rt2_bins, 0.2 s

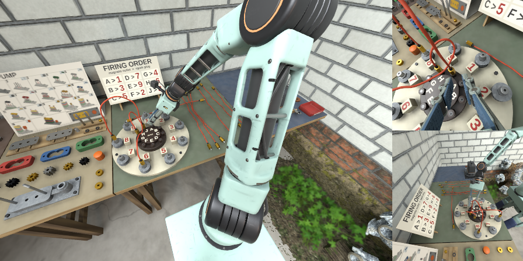R 523 115 106, 29 56 -77, 89 -46 -1, 24. Base. Camera -9 105 591, 60 -25 -76, -38 -92 0

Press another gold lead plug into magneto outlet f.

0 132 119 132 98 144 95 211 128 128 128
